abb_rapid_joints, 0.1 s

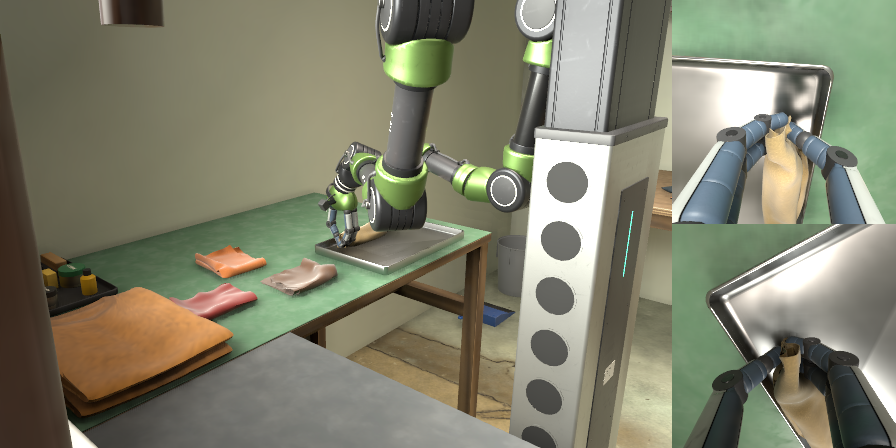R joints 7 3 101 -7 -64 -169, 544 -288 29, 0 0 -100, -96 29 0, 0, tips 0 -7 146, 12 11 147, -12 10 148. L joints -38 17 82 -25 -67 -139, 539 -81 29, 0 0 -100, 100 0 0, 0, tips 0 8 146, 12 -4 146, -12 -7 148. Torso joints 602. Base. Camera -462 975 534, 66 -68 -30, -72 -69 -1
T_ROB_R: MoveAbsJ [6.8,2.7,100.8,-7.0,-63.9,-169.0], vmax, fine, tool0;
T_ROB_R: g_MoveTo 0.3;
T_ROB_R: Set_thumb [0.0,-6.8,145.9];
T_ROB_R: Set_index [11.5,10.7,147.0];
T_ROB_R: Set_middle [-11.5,10.5,147.7];
T_ROB_L: MoveAbsJ [-37.8,17.0,82.2,-25.0,-67.4,-139.2], vmax, fine, tool0;
T_ROB_L: g_MoveTo 0.0;
T_ROB_L: Set_thumb [0.0,8.1,145.8];
T_ROB_L: Set_index [11.5,-4.4,146.4];
T_ROB_L: Set_middle [-11.5,-6.7,147.9];
Set_torso [601.7];
Set_base [0.0,0.0,0.0];

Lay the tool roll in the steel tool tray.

T_ROB_R: MoveAbsJ [6.9,2.5,100.6,-7.0,-63.5,-169.0], vmax, fine, tool0;
T_ROB_R: g_MoveTo 0.0;
T_ROB_R: Set_thumb [0.0,12.3,136.2];
T_ROB_R: Set_index [11.5,-4.1,140.2];
T_ROB_R: Set_middle [-11.5,-6.3,140.7];
T_ROB_L: MoveAbsJ [-37.9,16.8,81.8,-25.2,-66.9,-138.8], vmax, fine, tool0;
T_ROB_L: Set_thumb [0.0,-10.7,136.3];
T_ROB_L: Set_index [11.5,8.6,140.1];
T_ROB_L: Set_middle [-11.5,10.7,139.8];
